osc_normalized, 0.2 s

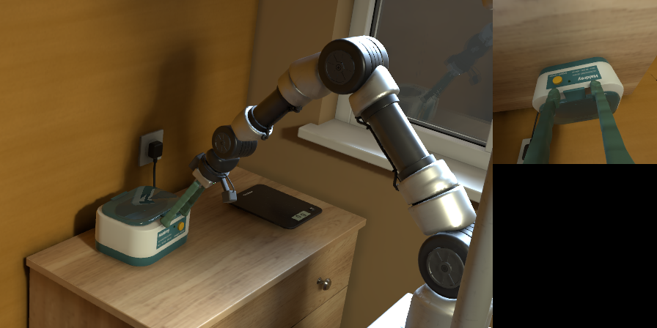R 712 -16 114, 50 5 -86, -10 100 -1, 57. Camera -342 1307 987, 51 -77 -39, -80 -59 11

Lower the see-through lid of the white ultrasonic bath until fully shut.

[-0.053, -0.006, 0.109, 0.000, 0.004, 0.001, -0.36]
